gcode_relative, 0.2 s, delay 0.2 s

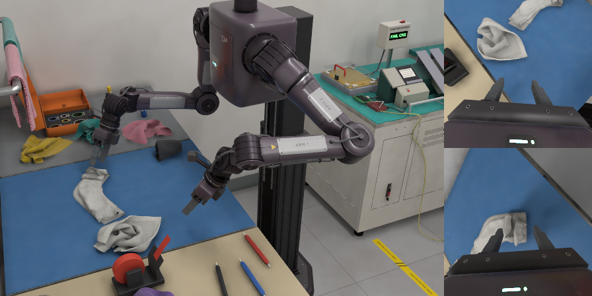R 526 -195 838, 44 12 -89, -56 -74 -38, 65. L 343 250 891, 40 -40 -82, -71 -71 0, 59. Base. Camera 734 1334 1744, -36 -79 -50, -91 41 -1

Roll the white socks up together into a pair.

T1 G91 G1 X1.5 Y1.4 Z-8.0 A-0.5 B0.5 C0.0 S55.8
